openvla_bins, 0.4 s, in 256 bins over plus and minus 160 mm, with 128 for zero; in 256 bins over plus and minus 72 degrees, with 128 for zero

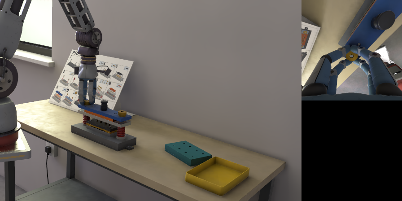R -252 1 1431, -7 97 24, -2 24 -97, 0, tips 19 -9 146, 18 4 145, -18 10 146, -18 -6 145. Camera 1308, 8 -97 -25

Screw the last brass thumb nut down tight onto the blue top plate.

128 123 127 129 117 125 3 128 125 128 128 131 128 128 132 128 128 125 129
